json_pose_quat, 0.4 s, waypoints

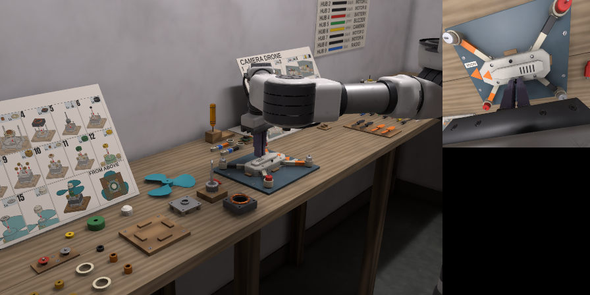R 682 62 52, 3 -6 -100, 1 100 -6, 6. Base. Camera -33 947 504, 65 -67 -36, -71 -70 0
{"arm": {"position": [0.682, 0.062, 0.052], "rotation": [0.013, 0.002, 1.000, -0.028], "gripper": 0.006}, "base": [0.000, 0.000, 0.000]}

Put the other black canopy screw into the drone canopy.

{"arm": {"position": [0.682, 0.062, 0.048], "gripper": 0.000}}
